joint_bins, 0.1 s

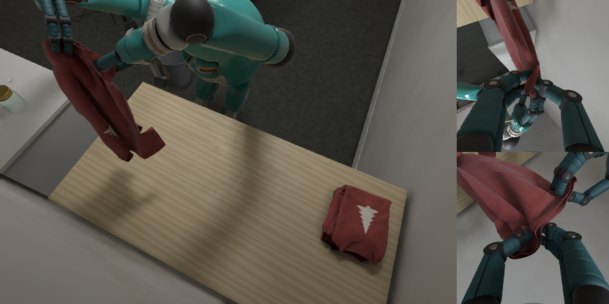R joints 150 55 -53 68 92 -81 -13, 607 -43 555, 66 54 -52, 3 67 74, 0, tips 0 -7 143, 12 8 146, -12 8 146. L joints 160 58 -85 49 -36 77 26, 600 54 542, 31 -79 -53, 88 2 48, 0, tips 0 6 142, 12 -8 145, -12 -7 144. Torso joints 337. Base. Camera 847 457 950, -40 -19 -90, -44 90 1

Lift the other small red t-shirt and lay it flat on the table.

127 128 129 127 130 127 124 0 128 128 128 128 128 128 128 128 128 129 125 130 124 122 132 128 0 128 128 128 128 128 128 128 128 128 128 128 128 128
